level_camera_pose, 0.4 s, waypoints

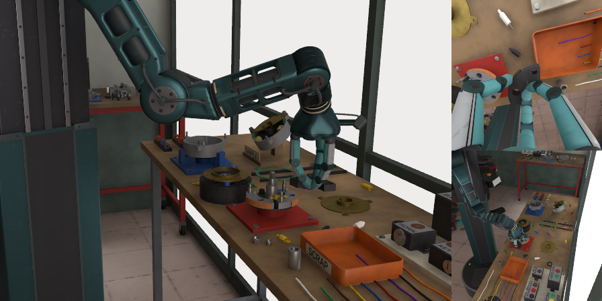R 179 349 1082, 0 100 0, -40 0 -92, 14, tips 0 -35 151, 5 3 153, -5 3 153. Base. Camera 480, 0 26 97, 100 -2 0
R545587521500600500460500408014t500500500i500500500m500500500 B500500500

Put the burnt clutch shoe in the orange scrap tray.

R555590499500600500439501421039t500535483i459476455m541476454
